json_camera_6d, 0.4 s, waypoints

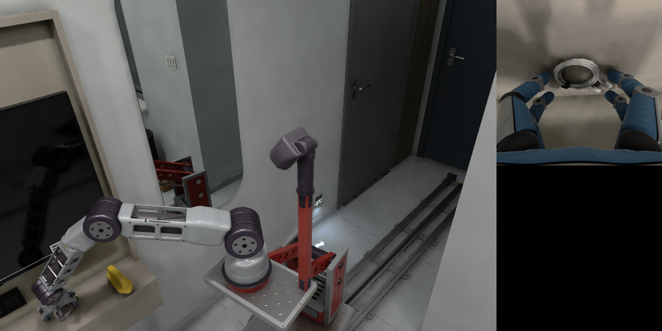R -743 557 1403, -25 55 80, -77 38 -51, 85, tips 18 -51 147, 18 50 146, -18 51 147, -18 -51 147. Base. Camera 1916, -8 -85 -52
{"arm": {"position": [-0.743, 0.557, 1.403], "rotation": [0.579, 0.746, -0.330, -0.775, 0.377, -0.507], "gripper": 0.085, "thumb": [0.018, -0.051, 0.147], "index": [0.018, 0.050, 0.146], "middle": [-0.018, 0.051, 0.147], "ring": [-0.018, -0.051, 0.147]}, "base": [0.000, 0.000, 0.000]}

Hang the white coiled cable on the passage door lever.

{"arm": {"position": [-0.744, 0.556, 1.405], "rotation": [0.581, 0.745, -0.327, -0.775, 0.385, -0.501], "gripper": 0.061, "thumb": [0.018, -0.038, 0.147], "index": [0.018, 0.036, 0.147], "middle": [-0.018, 0.038, 0.147], "ring": [-0.018, -0.038, 0.147]}, "base": [0.000, 0.000, 0.000]}
